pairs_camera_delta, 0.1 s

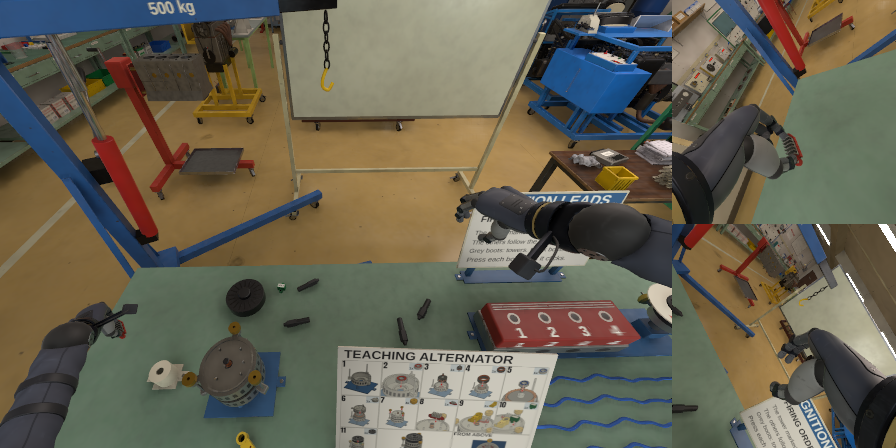R 285 5 552, 5 35 93, -54 -78 32, 39, tips 15 20 124, 24 74 126, 6 74 126, -10 40 66, -21 39 60. L -605 281 730, -11 63 77, 63 64 -43, 16, tips 15 -25 124, 16 -66 125, 6 -45 63, -10 -43 56, -22 -42 51. Base. Camera 1603, 0 -70 -72

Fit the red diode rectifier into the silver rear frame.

R: position x=+0 y=+0 z=+0 grip=-1 thumb thumb_x=+0 thumb_y=+0 thumb_z=+0 index index_x=+0 index_y=+0 index_z=+0 middle middle_x=+0 middle_y=+1 middle_z=+0 ring ring_x=+0 ring_y=+0 ring_z=+0 little little_x=+0 little_y=+0 little_z=+0 | L: position x=+24 y=-2 z=-11 rotation rx=+3.0 ry=+3.0 rz=+8.9 grip=-16 thumb thumb_x=+1 thumb_y=-16 thumb_z=-5 index index_x=+2 index_y=+15 index_z=-5 middle middle_x=+0 middle_y=+0 middle_z=+0 ring ring_x=+0 ring_y=-1 ring_z=+0 little little_x=+1 little_y=+1 little_z=+0 | base forward=+0 left=+0 turn_left=+0.0
